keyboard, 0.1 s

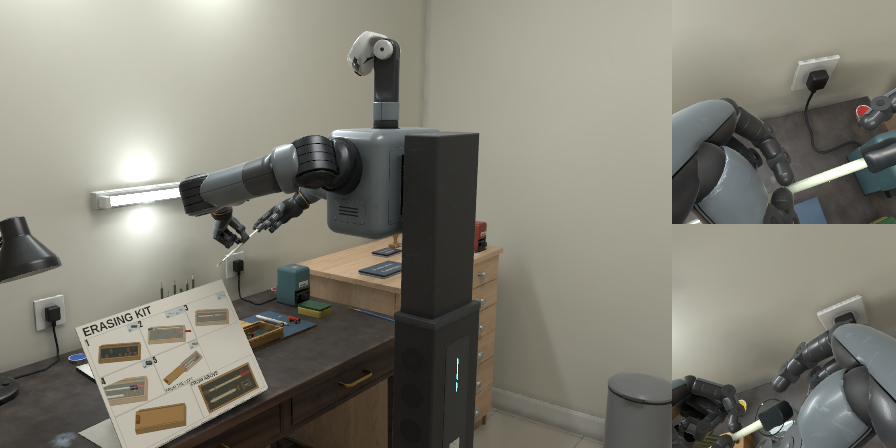R -232 402 2074, -57 47 -68, -55 40 73, 26, tips 16 17 123, 26 76 125, 6 44 75, -13 40 66. L -287 445 2013, 64 74 22, 68 -41 -60, 0, tips 17 -35 108, 24 -52 110, 6 -45 63, -14 -43 56. Base. Camera 696, 0 19 98, 100 0 0

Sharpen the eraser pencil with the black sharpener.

R> w1 i6 q4 j7
